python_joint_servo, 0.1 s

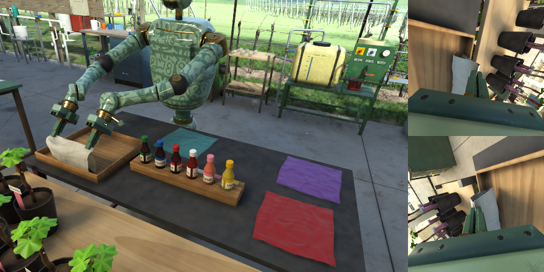R joints 67 12 -72 46 50 -46 -42, 727 -131 120, 69 11 -71, -70 -11 -70, 2. L joints 66 2 -74 47 36 -67 -4, 696 67 121, 70 11 -71, 70 10 71, 2. Torso joints 390. Base. Camera 1174 912 666, -74 -47 -48, -56 83 5
right.servo_j([1.175, 0.213, -1.261, 0.799, 0.868, -0.804, -0.725])
right.gripper.move(0.002)
left.servo_j([1.159, 0.028, -1.297, 0.818, 0.632, -1.175, -0.064])
left.gripper.move(0.002)
torso.move(0.390)
base.move(0.000, 0.000, 0.000)

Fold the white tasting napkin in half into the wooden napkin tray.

right.servo_j([1.129, 0.278, -1.262, 0.936, 0.806, -0.847, -0.628])
right.gripper.move(0.000)
left.servo_j([1.113, 0.068, -1.297, 0.934, 0.607, -1.243, 0.006])
left.gripper.move(0.000)
